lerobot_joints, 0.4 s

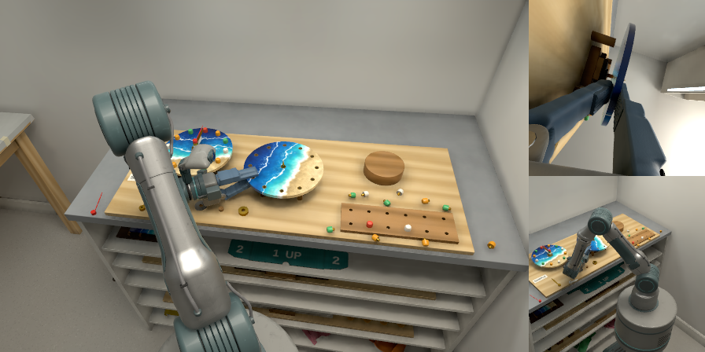R joints -38 35 127 -82 92 -108, 488 47 83, 50 -87 -2, 1 -1 100, 9. Torso joints 49. Base. Camera -201 -171 789, 68 19 -71, 21 -98 -5
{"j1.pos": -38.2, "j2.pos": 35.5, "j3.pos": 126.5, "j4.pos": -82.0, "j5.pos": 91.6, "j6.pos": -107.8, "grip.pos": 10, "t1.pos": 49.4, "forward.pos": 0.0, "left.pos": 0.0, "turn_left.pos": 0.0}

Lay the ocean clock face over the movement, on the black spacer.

{"j1.pos": -37.9, "j2.pos": 31.4, "j3.pos": 126.9, "j4.pos": -80.5, "j5.pos": 87.0, "j6.pos": -111.1, "grip.pos": 0, "t1.pos": 49.5, "forward.pos": 0.0, "left.pos": 0.0, "turn_left.pos": 0.0}
